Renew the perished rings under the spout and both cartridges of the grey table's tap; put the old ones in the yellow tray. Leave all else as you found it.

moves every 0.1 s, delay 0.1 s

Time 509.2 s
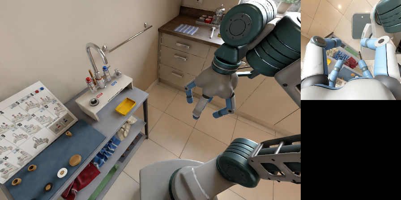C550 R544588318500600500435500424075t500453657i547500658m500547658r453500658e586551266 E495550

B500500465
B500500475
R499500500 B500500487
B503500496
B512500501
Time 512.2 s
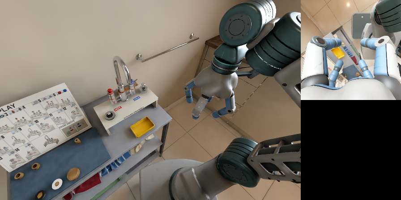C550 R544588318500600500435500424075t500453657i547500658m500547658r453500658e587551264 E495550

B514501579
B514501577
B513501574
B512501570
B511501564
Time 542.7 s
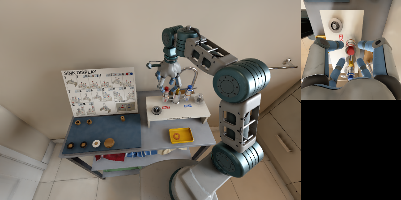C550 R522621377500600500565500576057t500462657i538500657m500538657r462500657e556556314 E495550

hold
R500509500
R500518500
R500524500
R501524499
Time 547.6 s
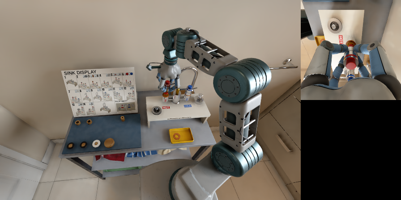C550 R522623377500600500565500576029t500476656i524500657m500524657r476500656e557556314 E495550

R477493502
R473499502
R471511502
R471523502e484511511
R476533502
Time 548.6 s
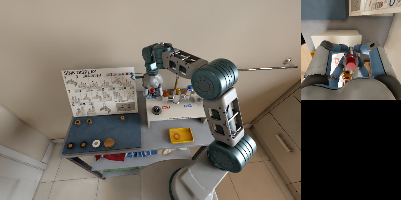C550 R502641379501600500565500576029t500476656i524500657m500524657r476500656e544562323 E495550

R501518500
R500512500
R500506500
hold
hold
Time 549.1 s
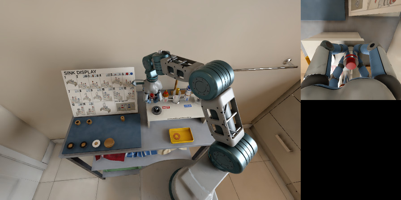C550 R502650379500600500565500576029t500476656i524500657m500524657r476500656e544564324 E495550

Rt500514494i477500488m501477488r521500489
Rt500501500i499500500m500501500r499500500
Rt500498500i502500500m500502500r498500500
Rt500496500i504500500m500504500r496500500
R500501500t500490500i511500500m500510500r491500500
Rt500489500i513500500m500512500r489500500
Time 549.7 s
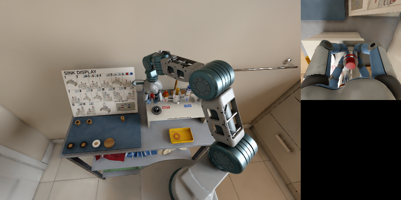C550 R502650379500600500565500576034t500473657i526500657m500526657r473500657e544564324 E495550

Rt500493500i513500500m500513500r493500500
Rt500497501i510500500m500510500r497500501
Rm500507500
Rt500502500i495500499m500495499r505500499
Rt500508497i482500495m500482495r514500495
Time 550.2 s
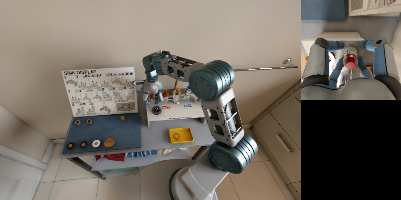C550 R502650379500600500565500576058t500464657i541500657m500541657r464500657e544564324 E495550

Rt500514494i473500491m500473491r522500491
Rt500498501i501500502m500501502r495500502
R500494500i510500504m500510504r488500504
R500485500t500490504i513500505m500514505r485500505
R500475500t500496501i507500502m500507502r493500502
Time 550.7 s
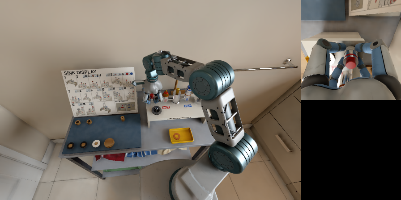C550 R502649379500600500565500576045t500467656i531500656m500531656r469500656e544564324 E495550

R500466500t500499500i502500500m500502500r498500500
R504460500t500499500i501500500m500501500r500500499
R511455500
R523456501e514493492
R535462501
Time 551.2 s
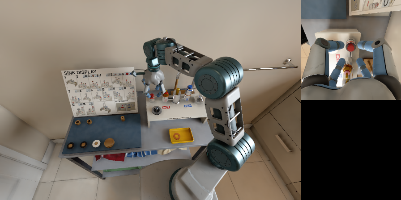C550 R503633379500600501565500576055t500463658i538500658m500537657r463500657e547559321 E495550

R546473501
R552483502
R555489502
R556491501
R553493501
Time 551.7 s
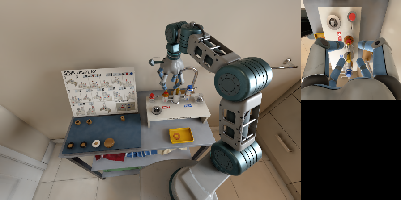C550 R528617379500600500565500576056t500463658i538500658m500538658r462500657e559555314 E495550

R548496501
R542500501
R534505501
R523510501
R511513501e504504500
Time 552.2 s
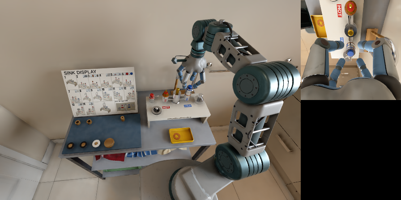C550 R550616379500600500565500576056t500463658i538500658m500538658r462500657e568554309 E495550

R504512500e502505500
hold
hold
R499500500
hold
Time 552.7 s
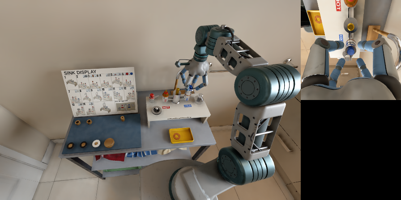C550 R555621380500600500565500576056t500463658i538500658m500538658r462500657e569555309 E495550

R500505500
R500513500
R500520500
R500524500
R500523500
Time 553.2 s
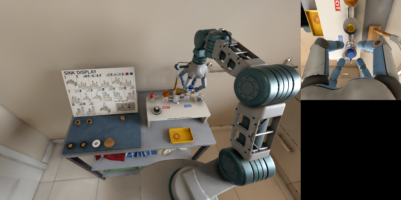C550 R555624380500600500565500576056t500463658i538500658m500538658r462500657e569556309 E495550

R499518500
R500511500
R500505500
hold
hold
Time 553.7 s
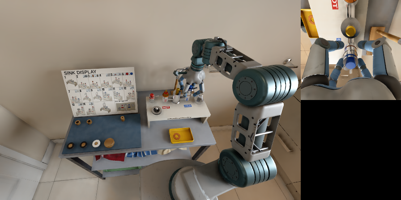C550 R555634380500600500565500576056t500463658i538500658m500538658r462500657e569557310 E495550

Rt500505500i494500500m500495500r504500501
hold
Rt500505500i494500500m500495500r505500500
Rt500505500i494500500m500495500r506500500
Rt500505500i494500500m500495500r506500500
Rt500505500i494500500m500495500r506500500
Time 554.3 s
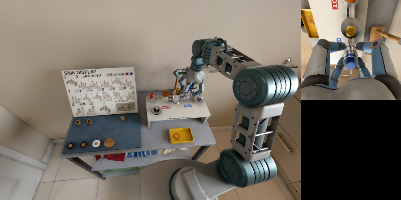C550 R555634380500600500565500576046t500468658i532500658m500533658r467500658e569557310 E495550

Rt500505500i494500500m500495500r506500500
Rt500505500i494500500m500495500r506500500
Rt500506500i494500500m500495500r506500500
Rt500502499i497500499m500499499r502500499
Rt500512494i481500491m500483492r518500491
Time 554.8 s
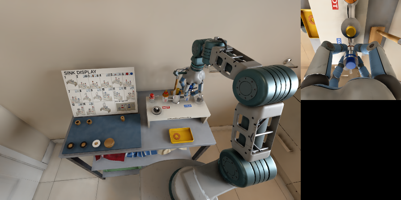C550 R555634380500600500565500576033t500475659i525500659m500526658r474500659e569557310 E495550

Rt500522488i466500479m500468481r533500480
Rt500529482i456500469m500458471r543500470
Rt500528483i457500469m500459472
hold
Rt500527484
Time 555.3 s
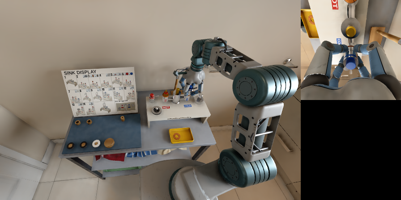C550 R555634380500600500565500576029t500477657i523500658m500524657r476500657e569557310 E495550

Ri458500470
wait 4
R500499500
hold
hold
R500498500
R500496500
R500495500
R500494500
R500492500
R500493500
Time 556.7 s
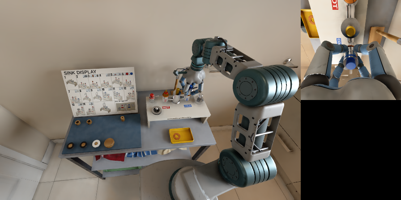C550 R555632380500600500565500576029t500477657i523500658m500524657r476500657e569557309 E495550

R500496501
R500496500
R500494500
R500493500
R499491500
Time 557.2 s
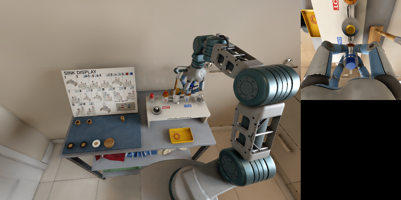C550 R555630380500600500565500576029t500477657i523500658m500524657r476500657e569556309 E495550

R500489499
R500488499
R500489500
R500490501
R500492500
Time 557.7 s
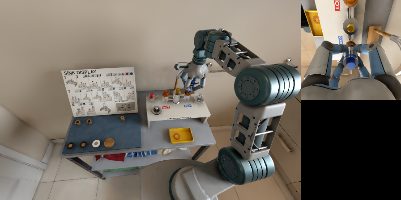C550 R555624380500600500565500576029t500477657i523500658m500524657r476500657e569555309 E495550

R500495500
hold
hold
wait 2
R497494495
R494489490
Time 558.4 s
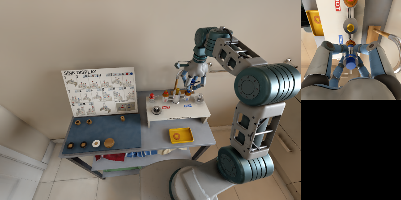C550 R555623380500600500565500576029t500477657i523500658m500524657r476500657e569555309 E495550

R489488484
R486493479t500526485i458501469
R483501474
R482509471
R481520471
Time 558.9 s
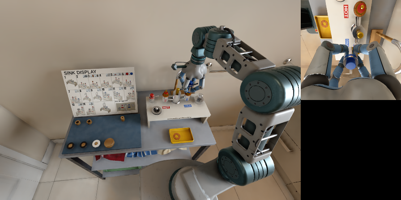C550 R550619372500600500565500576029t500477657i523500658m500524657r476500657e569552301 E495550

R483530474
R486535479
R490536484
R494534491
R498531496e496506504
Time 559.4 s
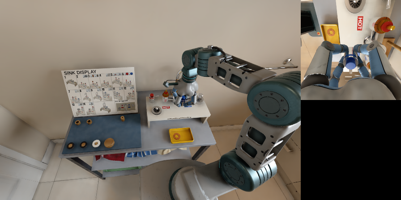C550 R541635359501600500565499576029t500477657i523500658m500524657r476500657e568551294 E495550

R500526499e496507505
R500521499
R500516501
R500512500
R500505500
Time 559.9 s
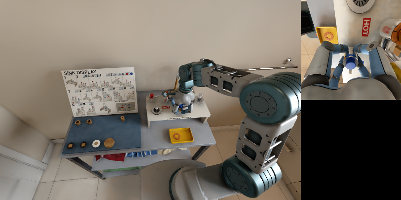C550 R540648357500600500565500576029t500477657i523500658m500524657r476500657e566554297 E495550

R500501500
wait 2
Rt500514494i476500488m500478489r523500488
Rt500499500i499500500m500499500r499500500
Rt500498500i502500500m500502500r498500500
Rt500496500i504500500m500504500r496500500
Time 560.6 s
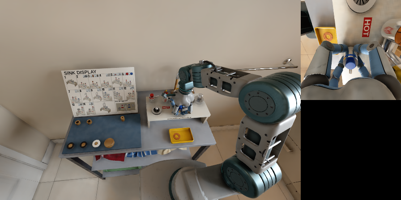C550 R540650358500600500565500576032t500475657i524500658m500526657r474500658e566554298 E495550

Rt500490499i512500499m500510499r490500499
Rt500488500i514500499m500512499r489500499
Rt500492500i514500499m500508500r491500500
Ri505500500m500503501r497500500
Ri500500501
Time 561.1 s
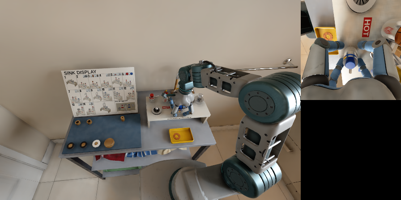C550 R540650358500600500565500576055t500463657i539500657m500537657r463500657e566554298 E495550

Ri497500500
Ri498500500
Rt500500501
Ri499500500
hold
hold
R500501500
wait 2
R500492500t500501499
R500482500m500500499
R500472500
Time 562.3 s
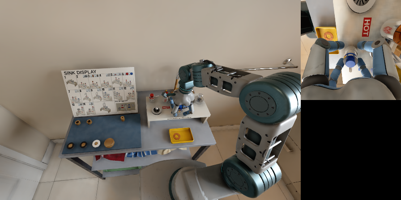C550 R540647357500600500565500576054t500464657i536500657m500537658r463500657e566553297 E495550

R499467501t500504500i496500500m500494499r504500500
R495462506m500496500
R489459512i496500500r504500500
R482460519t500504500i496500500m500496500r504500500
R477464524t500500501i499500500m500499500r501500500
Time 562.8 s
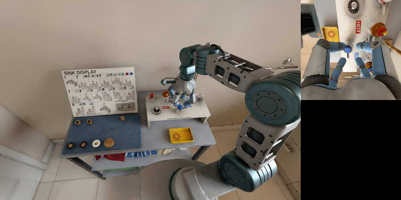C550 R537628361500600501565500576046t500468657i533500657m500533657r467500657e567551295 E495550

R474476527t500507498i489500496m500489496r511500496
R474488528t500501500i498500500m500499500r502500500
R476498525t500508497i489500496m500489496r511500496
R480504521t500498501i504500502m500504502r496500502
R487509514t500505499i493500498m500493498r507500498
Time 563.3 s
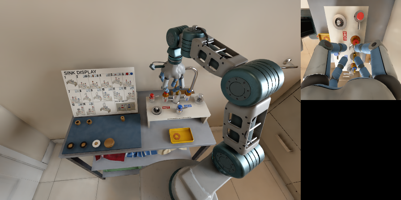C550 R525620374500600500565500576031t500474656i524500655m500525655r475500655e560554309 E495550

R493511508t500496502i506500503m500506503r495500503
R497508503i504500502m500504502
hold
hold
hold
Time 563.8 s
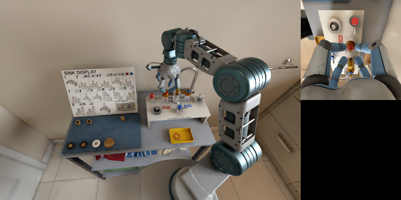C550 R522623377500600500565500576039t500471657i529500657m500529657r471500658e556555314 E495550

R500507500e501505500
R500514500
R501518500
R500519500
R500517499
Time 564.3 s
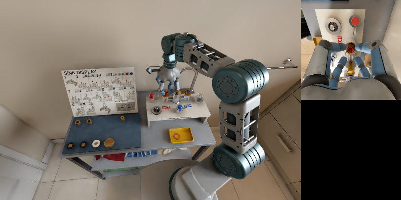C550 R522629377500600500565500576039t500471658i529500658m500529657r471500658e556557314 E495550

R500513499
hold
R500502500
hold
Rt500505500i495500500m500495500r506500500
hold
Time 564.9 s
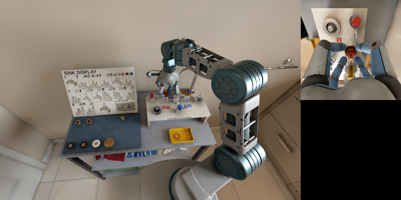C550 R522633377500600500565500576039t500471658i529500658m500529657r471500658e556558314 E495550

Rt500505500i494500500m500495500
Rt500505500i494500500m500495500r506500500
Rt500505500i495500500m500495500r506500500
Rt500505500i494500500m500495500r506500500
Rt500505500i499500500m500495500r501500500
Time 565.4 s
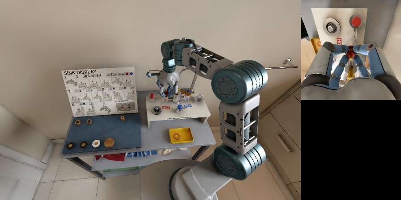C550 R522633377500600500565500576025t500478658i522500658m500522658r479500658e556558314 E495550

Rt500505498i492500496m500493497r508500496
Rt500513493i478500488m500479489r522500488
Rt500521486i467500478m500468478r534500477
R500500501500489500500t500523485i464500476m500465476r536500475
R500499501500468500500i465500476
R500499501500453500500t500522487i466500477m500467477r535500476
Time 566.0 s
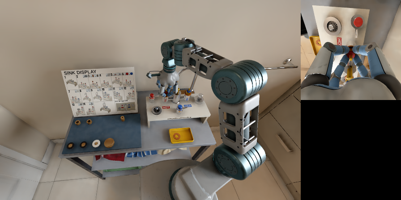C550 R522634377500600500561500579019t500481656i519500657m500519657r481500657e556558315 E495550

R500499501500447500500
R500499500500446500500
R500499500500447500500e501502501
R500499500499447500500
R500499500499447500500
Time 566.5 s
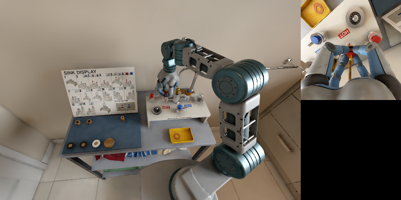C550 R522633377500600500474500596018t500482656i519500657m500519657r482500657e556557314 E495550

R500499500500447500500
R500499500500447500500
R500499500500447500500
R500499500500447500500
R500499500500447500500
